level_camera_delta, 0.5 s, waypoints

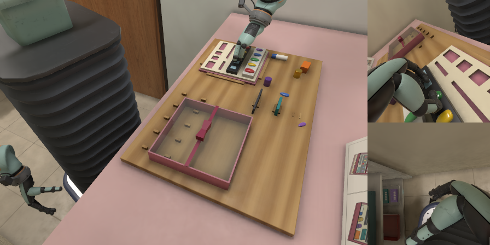R -427 704 312, 88 47 -3, -44 80 -41, 81, tips 13 -10 103, 18 89 104, 3 90 105. L 161 415 649, -17 98 7, 46 2 89, 11, tips 15 -23 89, 14 -57 92, 6 -36 62. Base. Camera 1255, -2 74 67, 100 2 0

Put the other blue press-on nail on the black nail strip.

R501500500500500500500t500500500i500500500m500500500 L499476500500500501501t499501502i500500500m500500500 B500500500
